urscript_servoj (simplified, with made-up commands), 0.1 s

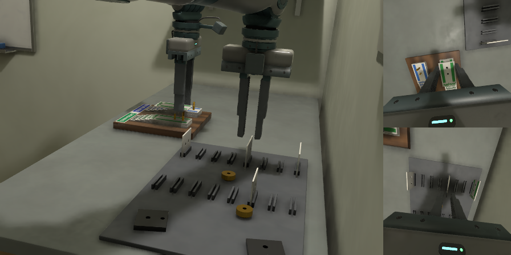R joints 91 49 -97 81 -89 84 -23, 682 -399 86, 0 0 -100, 82 -58 0, 22. L joints 95 -5 -105 69 -80 77 -142, 627 -138 76, 0 0 -100, -57 -82 0, 50. Torso joints 783. Base. Camera 292 -1109 338, 33 89 -30, 94 -33 6
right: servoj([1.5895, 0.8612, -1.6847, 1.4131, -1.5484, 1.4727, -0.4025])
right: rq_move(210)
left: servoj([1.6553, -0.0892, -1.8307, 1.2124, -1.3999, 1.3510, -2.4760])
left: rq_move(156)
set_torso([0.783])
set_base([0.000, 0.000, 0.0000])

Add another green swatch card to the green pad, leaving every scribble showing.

right: servoj([1.5706, 0.8598, -1.6875, 1.4107, -1.5571, 1.4533, -0.4024])
left: servoj([1.6494, -0.0976, -1.8383, 1.2000, -1.4067, 1.3494, -2.4700])
left: rq_move(168)
set_base([0.000, 0.000, -0.0002])
